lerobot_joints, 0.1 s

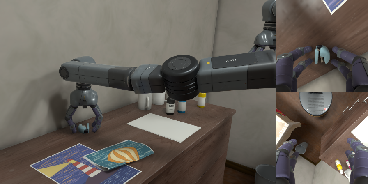R joints 103 19 -82 104 105 -98 -3, 527 95 275, 0 0 -100, 0 100 0, 151, tips 22 -87 176, 22 87 176, -22 87 176, -22 -87 176. L joints 39 71 -17 27 -112 83 44, 488 879 21, 12 1 -99, -13 99 0, 62, tips 22 41 176, 22 -41 176, -22 -41 176, -22 41 176. Torso joints 618. Camera -553 767 466, 96 -10 -26, -9 -99 5
{"right_j1.pos": 103.0, "right_j2.pos": 18.8, "right_j3.pos": -82.2, "right_j4.pos": 103.7, "right_j5.pos": 104.8, "right_j6.pos": -98.5, "right_j7.pos": -3.1, "right_grip.pos": 100, "right_thumb_x.pos": 22.1, "right_thumb_y.pos": -87.4, "right_thumb_z.pos": 176.0, "right_index_x.pos": 22.1, "right_index_y.pos": 87.2, "right_index_z.pos": 176.1, "right_middle_x.pos": -22.1, "right_middle_y.pos": 87.2, "right_middle_z.pos": 176.1, "right_ring_x.pos": -22.1, "right_ring_y.pos": -87.2, "right_ring_z.pos": 176.1, "left_j1.pos": 39.1, "left_j2.pos": 71.2, "left_j3.pos": -17.3, "left_j4.pos": 27.5, "left_j5.pos": -112.3, "left_j6.pos": 82.8, "left_j7.pos": 44.2, "left_grip.pos": 41, "left_thumb_x.pos": 22.1, "left_thumb_y.pos": 40.8, "left_thumb_z.pos": 176.1, "left_index_x.pos": 22.1, "left_index_y.pos": -40.9, "left_index_z.pos": 175.8, "left_middle_x.pos": -22.1, "left_middle_y.pos": -40.9, "left_middle_z.pos": 176.0, "left_ring_x.pos": -22.1, "left_ring_y.pos": 40.7, "left_ring_z.pos": 176.0, "t1.pos": 617.8}

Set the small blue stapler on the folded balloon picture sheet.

{"right_j1.pos": 103.0, "right_j2.pos": 18.8, "right_j3.pos": -82.2, "right_j4.pos": 103.6, "right_j5.pos": 104.8, "right_j6.pos": -98.5, "right_j7.pos": -3.1, "right_grip.pos": 100, "right_thumb_x.pos": 22.1, "right_thumb_y.pos": -87.4, "right_thumb_z.pos": 176.0, "right_index_x.pos": 22.1, "right_index_y.pos": 87.2, "right_index_z.pos": 176.1, "right_middle_x.pos": -22.1, "right_middle_y.pos": 87.2, "right_middle_z.pos": 176.1, "right_ring_x.pos": -22.1, "right_ring_y.pos": -87.2, "right_ring_z.pos": 176.1, "left_j1.pos": 39.2, "left_j2.pos": 71.2, "left_j3.pos": -17.4, "left_j4.pos": 27.4, "left_j5.pos": -112.3, "left_j6.pos": 82.8, "left_j7.pos": 44.1, "left_grip.pos": 37, "left_thumb_x.pos": 22.1, "left_thumb_y.pos": 35.8, "left_thumb_z.pos": 176.1, "left_index_x.pos": 22.1, "left_index_y.pos": -35.9, "left_index_z.pos": 175.8, "left_middle_x.pos": -22.1, "left_middle_y.pos": -35.9, "left_middle_z.pos": 176.0, "left_ring_x.pos": -22.1, "left_ring_y.pos": 35.7, "left_ring_z.pos": 176.0, "t1.pos": 617.8}
